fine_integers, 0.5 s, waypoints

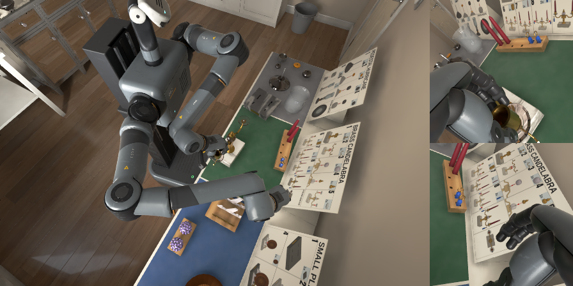R 601 -302 222, 0 -1 -100, 71 71 -1, 60, tips 16 8 124, 27 85 124, 6 85 125, -13 40 66. L 355 -171 187, 2 1 -100, -65 -76 -2, 31, tips 17 -23 124, 26 -70 125, 6 -70 125, -13 -40 66. Base. Camera 455 -516 996, -14 43 -89, 95 31 0
60107,-30173,22154,12059,29005,-90,6039,1648,801,12382,2703,8488,12445,560,8493,12474,-1311,4026,6642,35473,-17149,18725,-29331,10891,-306,3102,1697,-2283,12379,2566,-7049,12480,560,-7021,12496,-1314,-4048,6625,0,0,0

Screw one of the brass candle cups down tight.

60068,-30159,22110,12058,29003,-82,6038,1641,776,12381,2738,8502,12447,560,8413,12477,-1328,4019,6606,35361,-17184,18747,-27547,14772,-208,836,1699,-2598,12288,2538,-6654,12496,560,-6052,12507,-1324,-4060,6580,-1,-4,-7
